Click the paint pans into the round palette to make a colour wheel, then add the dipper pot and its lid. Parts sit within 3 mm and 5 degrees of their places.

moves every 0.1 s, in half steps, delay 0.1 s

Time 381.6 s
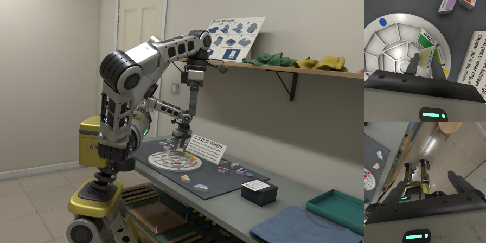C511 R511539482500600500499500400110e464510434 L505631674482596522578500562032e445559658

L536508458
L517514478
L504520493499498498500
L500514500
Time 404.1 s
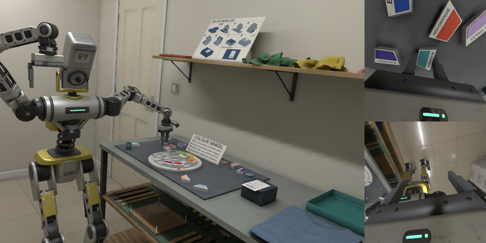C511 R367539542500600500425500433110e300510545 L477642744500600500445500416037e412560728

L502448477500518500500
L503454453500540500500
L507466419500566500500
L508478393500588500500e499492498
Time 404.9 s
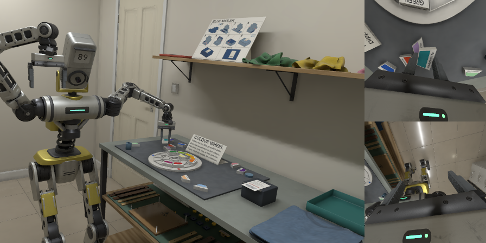C511 R367539542500600500425500433110e300510545 L480631707500600500400500508037e414555726

L510502378498602501500e553514495
L509504389500594500500e560516491
L506506415500570500500e553512489
L507506444498546501500
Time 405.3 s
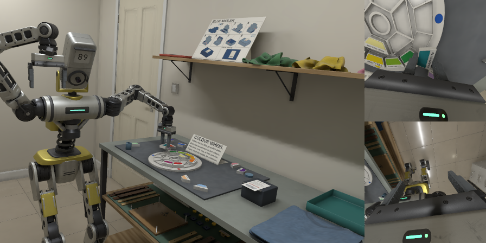C511 R367539542500600500425500433110e300510545 L482631683500600501427500569037e426558725

L503514474498524501500
L500520492
L500514500
hold
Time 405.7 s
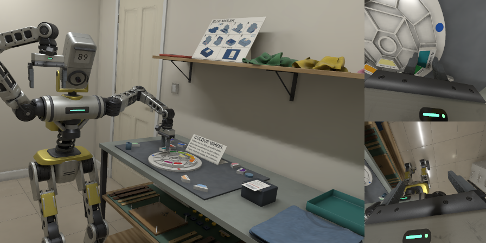C511 R367539542500600500425500433110e300510545 L482635680500600500435500576037e429558724

hold
hold
L499512502
L497522503
L499522502
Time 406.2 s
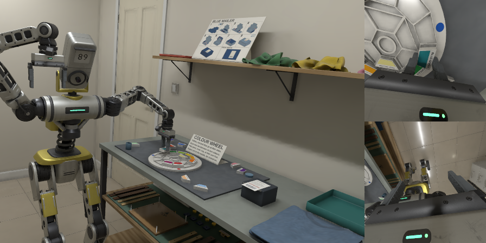C511 R367539542500600500425500433110e300510545 L482636680500600500435500576037e429558724

L500516500
L500518500
L500522500
L500524500
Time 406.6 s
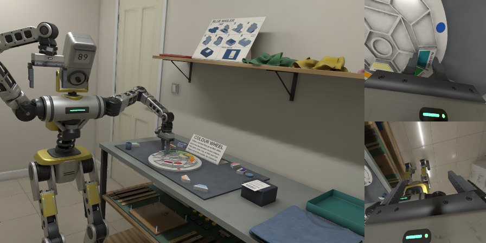C511 R367539542500600500426500433110e300510545 L482640680500600500435500576037e431558723

L500532500
L500534500501500502500
L500530500
L500514500
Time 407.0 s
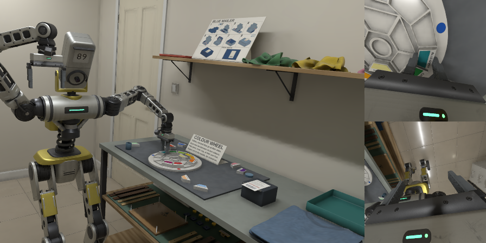C511 R366539542501600500426500433110e300510545 L482640680501600501435500576037e431558723

L500498500e496504501
L500496500e498506501
L502494499
hold
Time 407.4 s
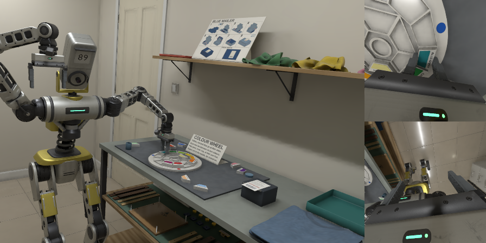C511 R367539542500600500425500433110e300510545 L482640680500600500435500576037e430559723

hold
L502494499500500500510
L502494499500500500509
hold
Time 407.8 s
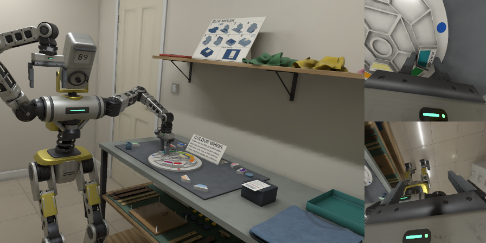C511 R367539542500600500426500433110e300510545 L482639680501600500435500576046e430559723

hold
hold
hold
L498480501
L501462504500496500510
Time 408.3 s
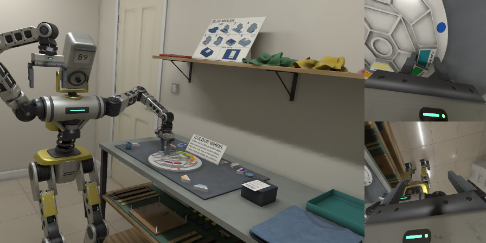C511 R367539542500600500425500433110e300510545 L482638680500600500435500576046e430558723

L506466519501484502500
L514480540501466502500
L525490566500440500500e483500505
L534494588500420500500e485500504
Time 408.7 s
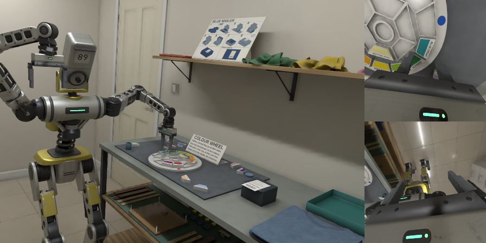C511 R367539542500600500425500433110e300510545 L485632688500600500417500556056e426557724

L537498600500410500500e488500503
L540500603499408498500e498500501
L540500603499408498500e506502498
L539500603502408499500e518508497
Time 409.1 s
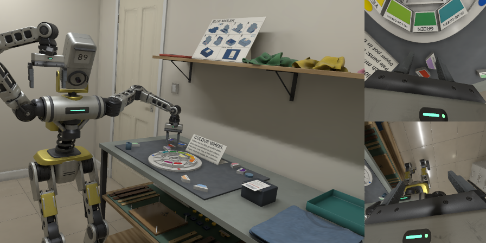C511 R367539542500600500425500433110e300510545 L494632711500600499400500490056e426558725

L539500603502408499500
L540502603502408499500
L539510599502410499500
L535520590502418499500
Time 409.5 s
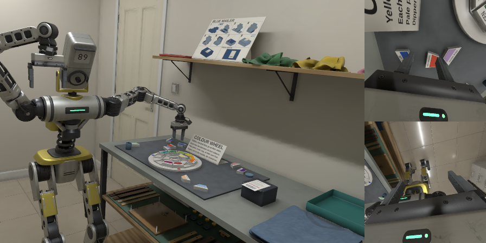C511 R367539542500600500425500433110e300510545 L502633733500600500430499429056e433560722

L527528569502438499500
L520530546501460498500
L511520522501480498500
L504506505500494500500
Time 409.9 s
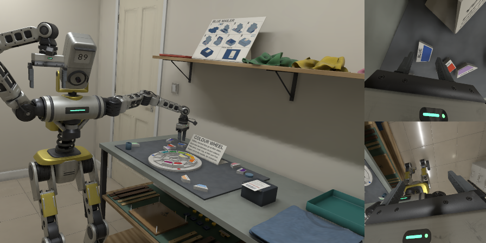C511 R367539542500600500425500433110e300510545 L506638744500600500458500409056e441564719

hold
L500500500
L500504500
L500516500
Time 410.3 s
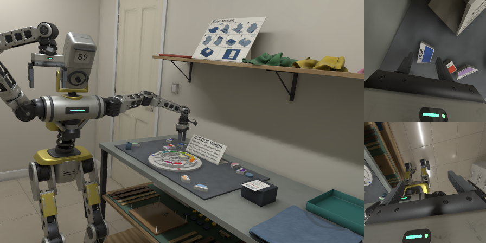C511 R367539542500600500425500433110e300510545 L506638744500600500458500409056e441565719

L501528498
L501526498
L501518498
L500508500
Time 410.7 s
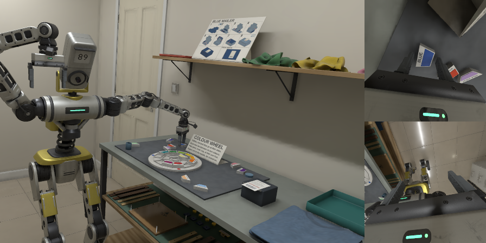C511 R367539542500600500425500433110e300510545 L506643743500600500458500409056e443566719

hold
hold
L500500500500500500460
L500500500500500500460
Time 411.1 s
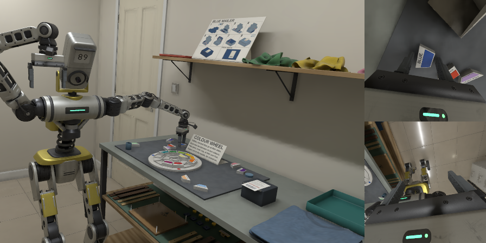C511 R367539542500600500425500433110e300510545 L506644744500600500458500409038e443566719

L500500500500500500462
hold
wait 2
L500478500e491498505
L499456496500498500500
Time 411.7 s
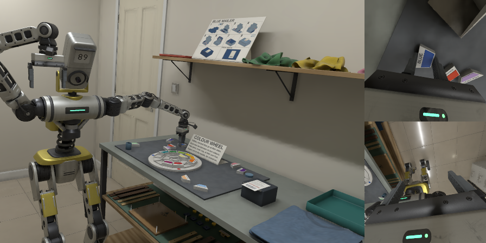C511 R367539542500600500426500433110e300510545 L506642743500600500458500409037e442566719

L490448480500486500500
L480454454500472500500
L467464422500450500500
L455478396500434500500e446456514
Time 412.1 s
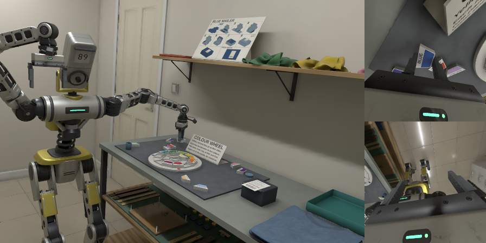C511 R367539542500600500425500433110e300510545 L502632734500600500478500402037e434558722

L447490384500426500500e452458508
L448496378498422501500e465462502
L448500378498420501500
L448502378498420501500
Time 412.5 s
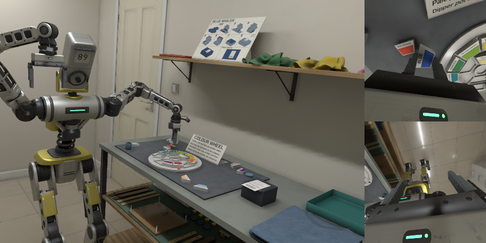C511 R367539542500600500426500433110e300510545 L491631708500600501535501406037e426549722

L447502376498420501500
L447502376498420499500e509480489
L449504384498424501500e518490491
L452504393498430501500e530496487
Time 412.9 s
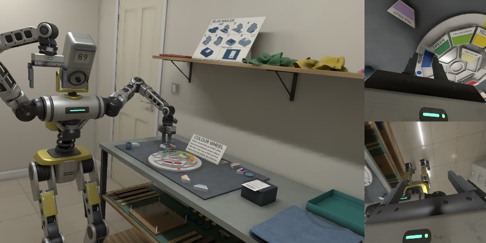C511 R367539542500600500425500433110e300510545 L480631682501600501580500441037e427544720

L463506417498446501500e530500489
L477508444498462501500e525506493
L490516472498480501500
L495520491
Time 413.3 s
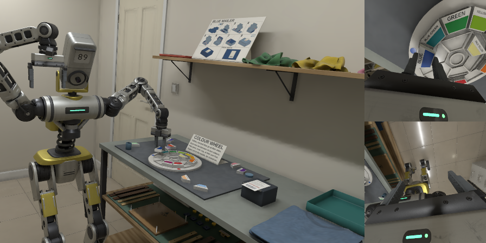C511 R367539542500600500425500433110e300510545 L474633669500600500594500467037e433545718

L500514500
hold
hold
hold
L500510500
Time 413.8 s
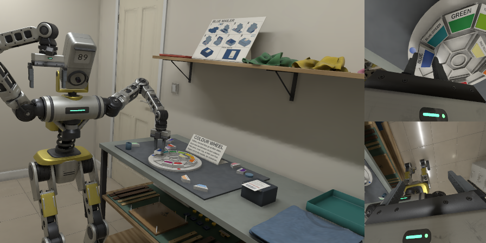C511 R367539542500600500425500433110e300510545 L474635669500600500594500467037e434545718

L499520498
L499522498
L500518500
L500518500
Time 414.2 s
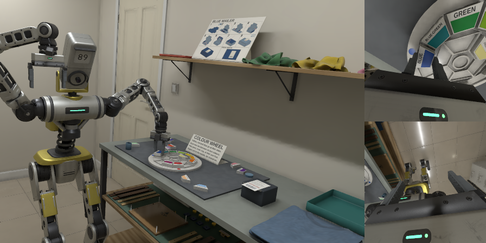C511 R367539542500600500425500433110e300510545 L474639669500600500594500467037e436546717

L500522500
L500524500
L500534500
L500534500
